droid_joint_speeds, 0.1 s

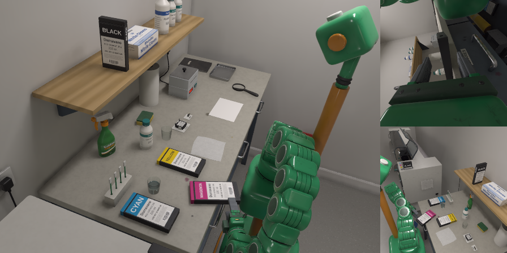R joints -80 19 -14 24 -9 35 72, 183 307 21, 41 -91 -10, -5 9 -99, 64. Camera 103 1164 1016, 25 -77 -59, -93 -36 8

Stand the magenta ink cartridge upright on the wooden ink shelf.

[0.01, -0.02, -0.02, 0.08, 0.02, -0.09, 0.00, 0.32]
